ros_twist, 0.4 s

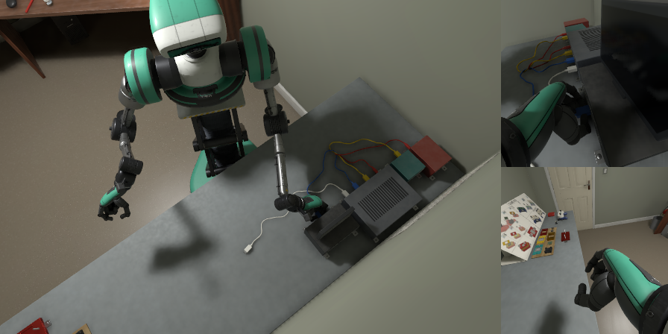R 454 -405 243, 65 -2 -76, -5 -100 -1, 14, tips 18 27 106, 17 68 108, 6 43 74, -10 40 66, -21 39 60. L 549 342 19, 42 21 -88, 47 -88 1, 5, tips 14 -33 106, 18 -61 109, 7 -45 62, -10 -43 56, -22 -42 51. Base. Camera 869 69 1465, -38 3 -92, 20 98 -6

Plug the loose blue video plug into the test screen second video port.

right_twist: {linear: {x: 0.000, y: 0.000, z: 0.000}, angular: {x: 0.00, y: 0.00, z: 0.00}}
right_gripper: {position: 0.014}
right_thumb: {thumb_x: 0.000, thumb_y: 0.000, thumb_z: 0.000}
right_index: {index_x: 0.000, index_y: 0.000, index_z: 0.000}
right_middle: {middle_x: 0.000, middle_y: 0.000, middle_z: 0.000}
right_ring: {ring_x: 0.000, ring_y: 0.000, ring_z: 0.000}
right_little: {little_x: 0.000, little_y: 0.000, little_z: 0.000}
left_twist: {linear: {x: -0.013, y: 0.001, z: -0.002}, angular: {x: 0.00, y: -0.01, z: 0.00}}
left_gripper: {position: 0.000}
left_thumb: {thumb_x: 0.000, thumb_y: 0.000, thumb_z: 0.000}
left_index: {index_x: 0.000, index_y: 0.000, index_z: 0.000}
left_middle: {middle_x: 0.000, middle_y: 0.000, middle_z: 0.000}
left_ring: {ring_x: 0.000, ring_y: 0.000, ring_z: 0.000}
left_little: {little_x: 0.000, little_y: 0.000, little_z: 0.000}
cmd_vel: {linear: {x: 0.000, y: 0.000}, angular: {z: 0.000}}
